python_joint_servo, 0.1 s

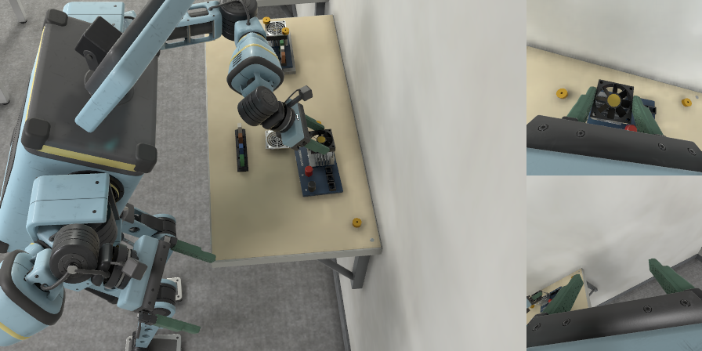R joints 115 132 -35 144 105 -65 -137, 289 -451 342, 85 -15 -51, -25 -96 -13, 110. L joints 113 22 -89 112 -141 93 91, 566 47 86, 72 3 -69, 5 -100 0, 59. Torso joints 385. Base. Camera 386 -881 1272, 2 57 -82, 100 -8 -3
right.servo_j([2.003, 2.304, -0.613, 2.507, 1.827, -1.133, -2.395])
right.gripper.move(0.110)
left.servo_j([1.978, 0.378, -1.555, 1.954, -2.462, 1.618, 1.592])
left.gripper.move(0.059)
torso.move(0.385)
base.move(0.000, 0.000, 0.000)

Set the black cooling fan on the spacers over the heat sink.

left.servo_j([1.969, 0.377, -1.561, 1.949, -2.474, 1.610, 1.594])
left.gripper.move(0.049)
